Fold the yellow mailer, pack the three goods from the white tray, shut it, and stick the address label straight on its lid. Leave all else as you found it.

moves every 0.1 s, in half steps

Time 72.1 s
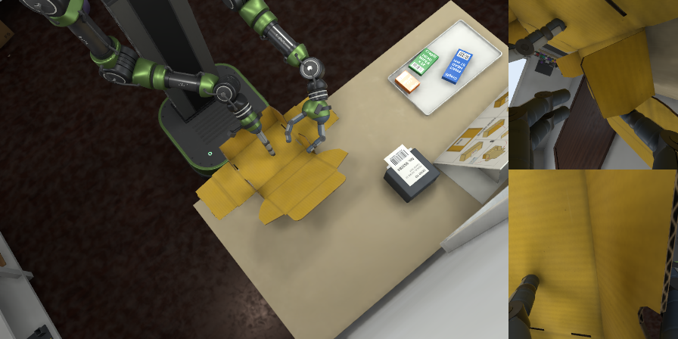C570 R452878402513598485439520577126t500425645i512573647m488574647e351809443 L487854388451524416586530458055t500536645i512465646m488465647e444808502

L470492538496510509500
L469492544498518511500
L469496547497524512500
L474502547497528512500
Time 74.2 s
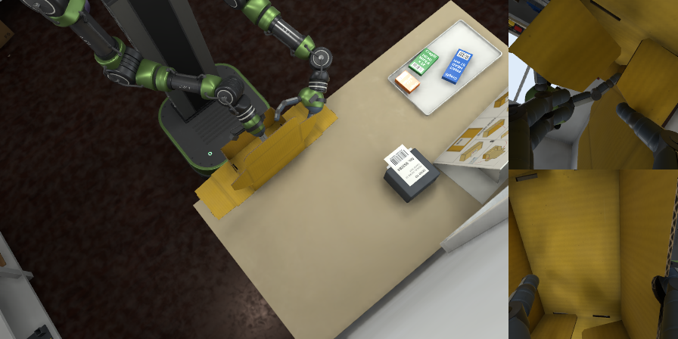C570 R455868397510599488437516576126t500425645i512573647m488574646e355809441 L477855404426514434565538434055t500536645i512465646m488465647e445808503

hold
L498500499
hold
R502498497
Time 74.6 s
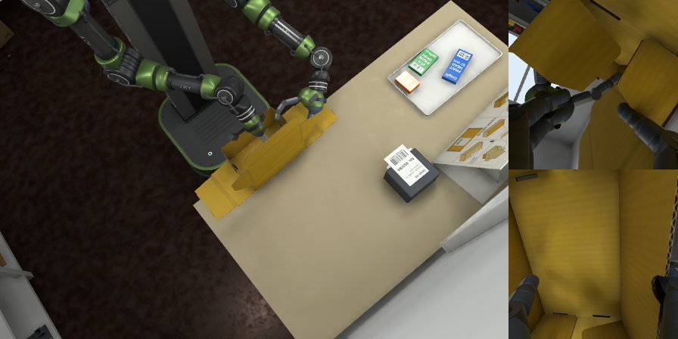C570 R455868397510599488437516576126t500425645i512573647m488574646e355809441 L477855404426514434566537434055t500537645i512465646m488465647e445809503

R514496483 L497502501502500501500t500501501
R524492470 L496506499500500500500
R521494476 L497512501494502494500
L497518501484502487500
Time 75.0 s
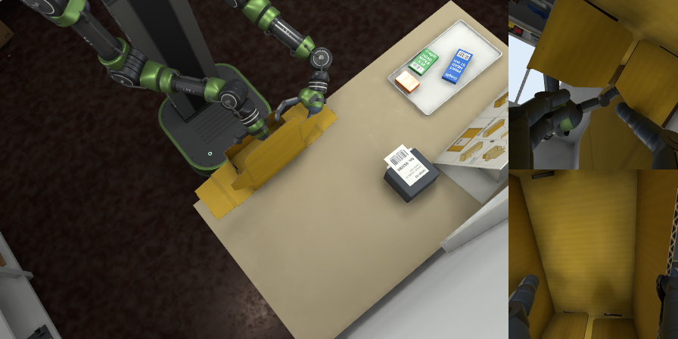C570 R458867393510599488437516576126t500425645i512573647m488574646e359809440 L477855403426514434566534433053t500535646i512465646m488465647e445808503

R502500497 L498522503481504482500
L496524502479504481500
Rm500499501 L496526502479504481500t500505501
R498498503 L496528502481504482500
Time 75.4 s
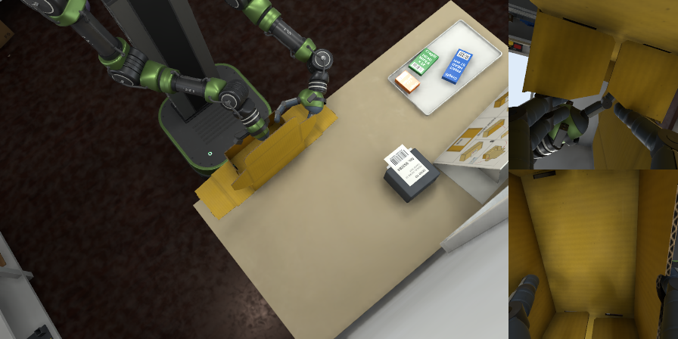C570 R458867393510599488437516576126t500425645i512573647m488575646e360808440 L477858404426513434568515428051t500533646i512465646m488465647e446808502

R490488512m500498501 Lt500507501
R480476520m500499500 Lt500507500
R476456515 L490522501t500508500i500499501
R476438503 L487522498t500508500
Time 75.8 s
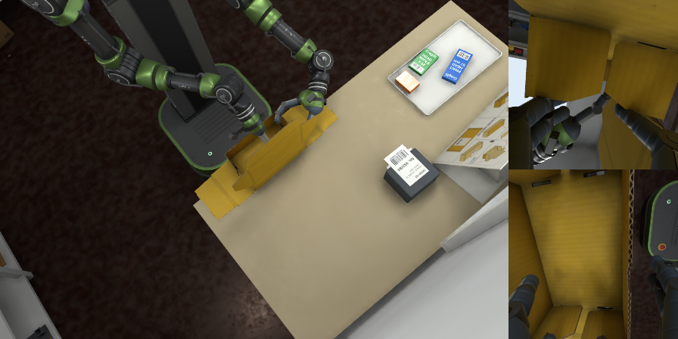C570 R455862395510599487437516576126t500425645i512573647m488573647e356809441 L477858403426514434568512427052t500534646i512466646m488465647e447808501

R479416491 L484524495t500509500i500498501
R479404484 L484524495
R479396481 L486524496t500508500
R481400478 Lt500508500
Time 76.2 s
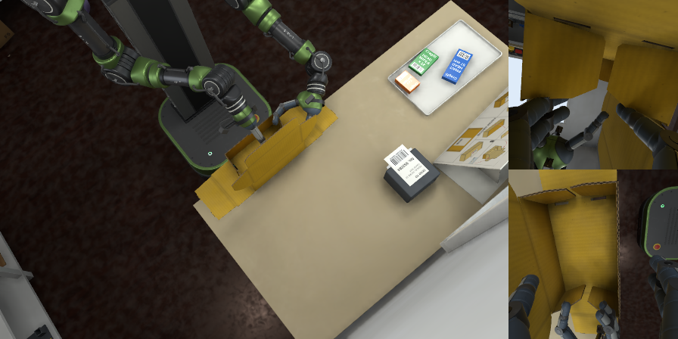C570 R451844393510599487437516576126t500425645i512573647m488573647e354809441 L475858402426514434567512427055t500536645i512464647m488465647e447808501

R493418471 Li500499500
R507442464
R524468456
R536488449
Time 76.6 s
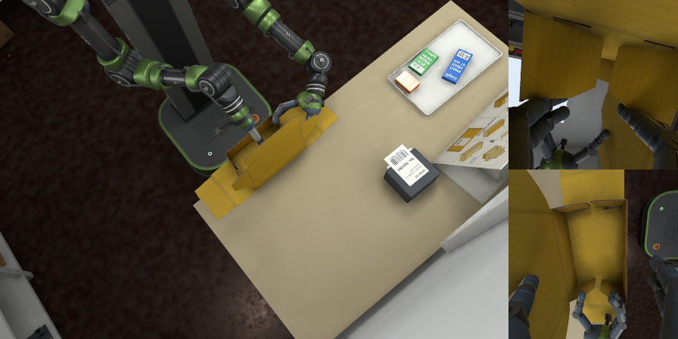C570 R452834387510599488437516576126t500425645i512574647m488573647e359809439 L475858402426514434567512427056t500537645i512463647m488465647e447808501

R541500448 Li500501500
R541504448
R541504448
R538504453t500497499 Lt500502501m500501500
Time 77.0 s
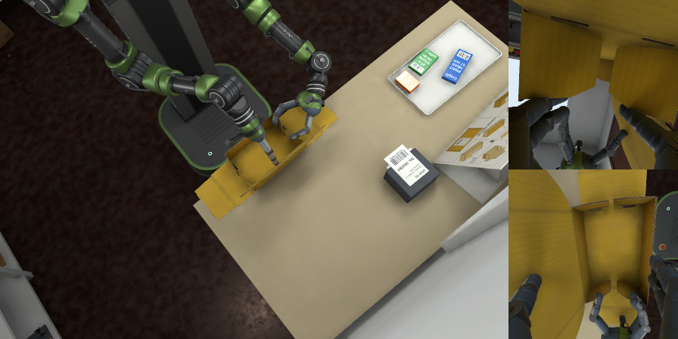C570 R459835378510599488437516576126t500428646i512573647m488573647e368807434 L475857402426514434567510427059t500540645i512463647m488465647e447808501

R525502469 Lt500495500i500504500m500504500
R509502489t500495499 Lt500490499i500507499m500507499
R490498512t500495498 Lt500487498i500510499m500509499
R471496533 Lt500491499i500509499m500504499
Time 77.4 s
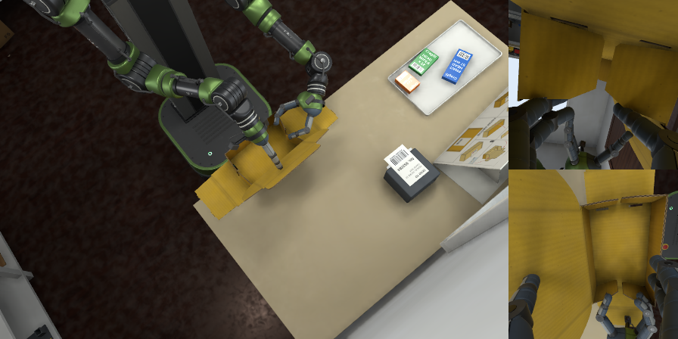C570 R460835377510599488437516576126t500425646i512574647m488573647e370806433 L476858402426514434568512427046t500530644i512464646m488472646e447808501

R458494549 Lt500497500i500506500m500499500
R453494557 Lt500502501i500504500m500496500
R455494554 Lt500504501i500503500
R461494544 Lm500497500
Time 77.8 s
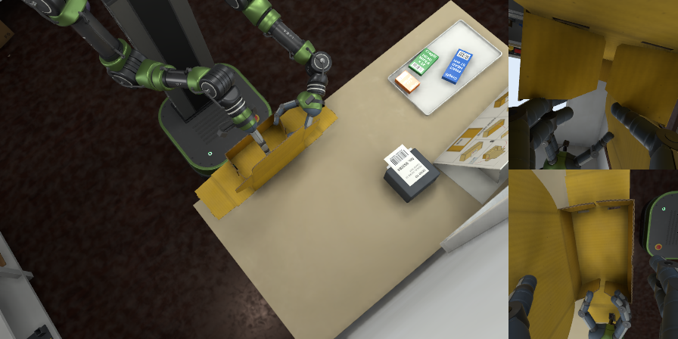C570 R452833387510599487437516576126t500423644i512574647m488573647e361808438 L476858402426514434568512427046t500530645i512464646m488469646e447808501

R477496528t500502501 Lt500504500i500502500m500497500
R491498511 Lt500505500
hold
Li500501500m500498501
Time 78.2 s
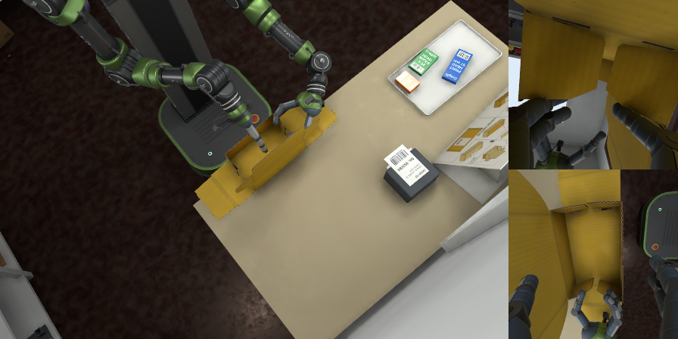C570 R450833389510599487437516576126t500425645i512574647m488573647e358809440 L475858402426514434567512427049t500531644i512464646m488467646e447808501

hold
hold
Lt500505501
R501502498
R504502498
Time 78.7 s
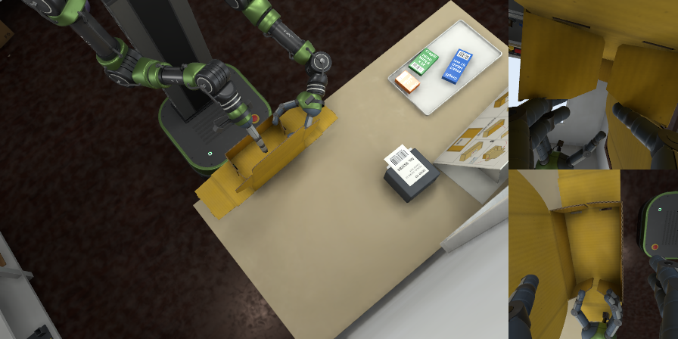C570 R450833389510599488437516576126t500425645i512574647m488573647e358809439 L475858402426514434567512427050t500532645i512464646m488465647e447808501

hold
hold
hold
R487508491519516493500t500505500i500495500m500495500
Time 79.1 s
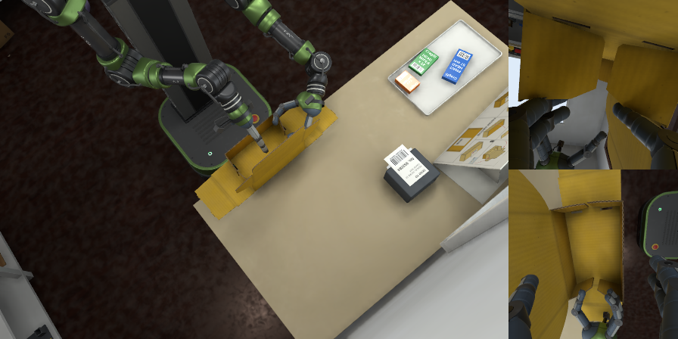C570 R450833389510599488437516576126t500425645i512573647m488573647e358809439 L475858402426514434567512427050t500532645i512464646m488465647e447808501

R473516487538532489500t500512500i500488500m500488500
R460524481553546485500t500512500i500488500
R457526479560552482500t500511500i500489500m500489500
R453530476563556481500t500511500i500489500m500489500
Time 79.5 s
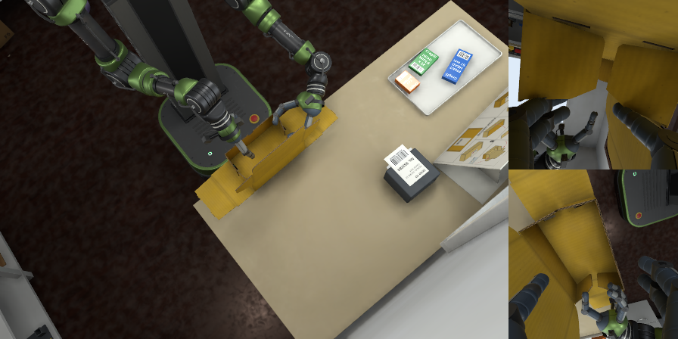C570 R444837387521596516462492592103t500439646i512559647m488559647e357809438 L475858402426514434567512427051t500532645i512464646m488465647e447808501

R454530475564556483500t500511500i500489500m500489500
R454532475563556484500t500511500i500489500m500489500
R454532475563556484500t500511500i500489500m500489500
R456532476563556484500t500511500i500489500m500489500
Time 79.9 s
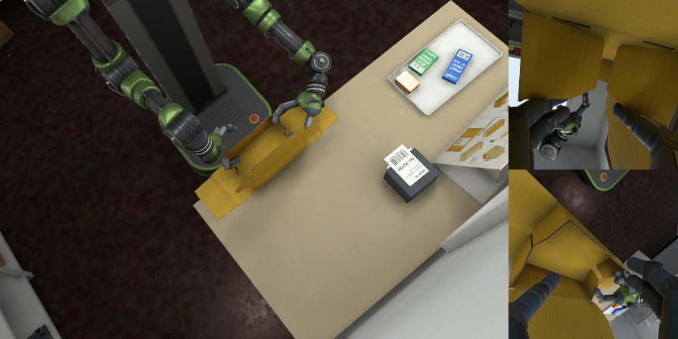C570 R436842383541581542493457590077t500452646i512546647m488546647e354809437 L475858402426514434567512427051t500532645i512464646m488465647e447808501

R455532477563558484500t500511500i500489500m500489500
R455532477563558484500t500511500i500488500m500489500
R456534480562558486500t500502500i500498500m500498500
R456534480562556486500t500510498i500492499m500492499
